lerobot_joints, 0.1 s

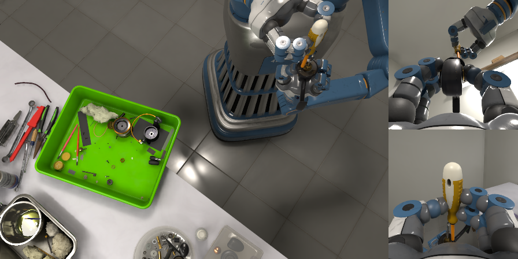R joints -35 -27 -30 135 109 20 -41, 422 -172 471, 86 51 1, 50 -84 -23, 11, tips 0 -18 107, 16 17 109, -15 15 108. L joints 22 107 66 100 71 78 -157, 407 -127 326, 10 -18 98, -34 -93 -14, 23, tips 0 23 115, 15 -22 117, -16 -22 117. Torso joints 85. Camera 687 -402 901, -31 4 -95, 14 99 0
{"right_j1.pos": -34.5, "right_j2.pos": -26.7, "right_j3.pos": -30.2, "right_j4.pos": 135.1, "right_j5.pos": 108.5, "right_j6.pos": 20.3, "right_j7.pos": -41.4, "right_grip.pos": 10, "right_thumb_x.pos": 0.0, "right_thumb_y.pos": -17.6, "right_thumb_z.pos": 106.6, "right_index_x.pos": 16.0, "right_index_y.pos": 17.3, "right_index_z.pos": 108.9, "right_middle_x.pos": -15.0, "right_middle_y.pos": 15.2, "right_middle_z.pos": 108.4, "left_j1.pos": 21.8, "left_j2.pos": 107.1, "left_j3.pos": 66.0, "left_j4.pos": 100.5, "left_j5.pos": 71.2, "left_j6.pos": 78.3, "left_j7.pos": -157.4, "left_grip.pos": 20, "left_thumb_x.pos": 0.0, "left_thumb_y.pos": 23.0, "left_thumb_z.pos": 115.3, "left_index_x.pos": 14.7, "left_index_y.pos": -22.1, "left_index_z.pos": 117.1, "left_middle_x.pos": -15.7, "left_middle_y.pos": -22.2, "left_middle_z.pos": 116.6, "t1.pos": 85.1}

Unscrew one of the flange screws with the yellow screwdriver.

{"right_j1.pos": -34.6, "right_j2.pos": -26.7, "right_j3.pos": -30.2, "right_j4.pos": 135.0, "right_j5.pos": 108.4, "right_j6.pos": 20.2, "right_j7.pos": -41.3, "right_grip.pos": 0, "right_thumb_x.pos": 0.0, "right_thumb_y.pos": -7.2, "right_thumb_z.pos": 98.6, "right_index_x.pos": 15.0, "right_index_y.pos": 8.2, "right_index_z.pos": 102.8, "right_middle_x.pos": -16.1, "right_middle_y.pos": 8.1, "right_middle_z.pos": 103.6, "left_j1.pos": 21.8, "left_j2.pos": 107.0, "left_j3.pos": 66.0, "left_j4.pos": 100.5, "left_j5.pos": 71.2, "left_j6.pos": 78.3, "left_j7.pos": -157.4, "left_grip.pos": 6, "left_thumb_x.pos": 0.0, "left_thumb_y.pos": 6.9, "left_thumb_z.pos": 106.2, "left_index_x.pos": 3.7, "left_index_y.pos": -9.7, "left_index_z.pos": 109.8, "left_middle_x.pos": -6.1, "left_middle_y.pos": -8.6, "left_middle_z.pos": 109.1, "t1.pos": 85.2}
